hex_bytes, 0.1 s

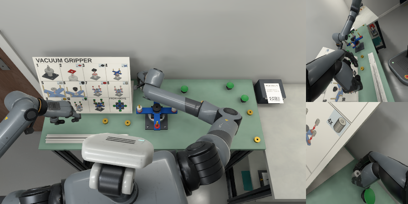R -52 1110 642, -6 99 -12, -33 10 94, 14, tips 16 31 123, 25 62 125, 6 61 124, -13 40 62. L -339 934 384, 0 100 -1, -94 0 -34, 13, tips 17 -26 108, 26 -67 109, 6 -44 75, -13 -41 66. Camera 1141, 0 89 45, 100 0 0

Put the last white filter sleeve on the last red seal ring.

8227636FC8007FE7E5FFF8008008008008008008008008008008007F0800800800800800800DD9800800800800800800800800800800800800
